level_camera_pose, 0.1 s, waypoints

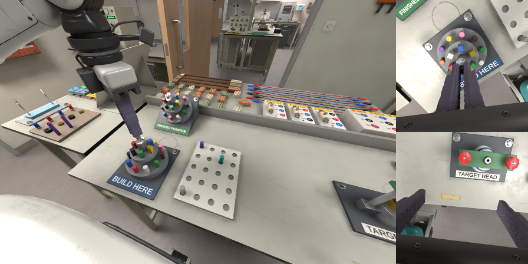R 399 178 48, 0 100 0, 93 0 -36, 128. L -165 232 256, 0 100 0, 70 0 -71, 7. Base. Head 21 43. Camera 381, 0 68 73, 100 0 0
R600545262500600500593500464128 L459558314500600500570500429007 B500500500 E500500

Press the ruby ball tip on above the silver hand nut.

L459560314500600500570500429005 E502500
